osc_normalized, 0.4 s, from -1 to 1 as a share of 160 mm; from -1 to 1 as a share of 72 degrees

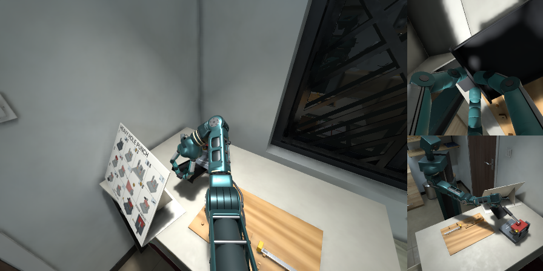R 133 545 141, -34 -9 -94, 87 -41 -27, 15, tips 0 -22 151, 6 3 152, -16 9 151. Base. Head 71 34. Camera 59 84 639, 27 78 -56, 94 -33 0

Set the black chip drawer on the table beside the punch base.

[0.097, 0.034, -0.448, 0.005, -0.124, 0.092, 1.00, 0.000, 0.000, 0.000, 0.000, 0.000, 0.000, 0.000, 0.000, 0.000, 0.000, 0.000, 0.000, 0.000, 0.000]
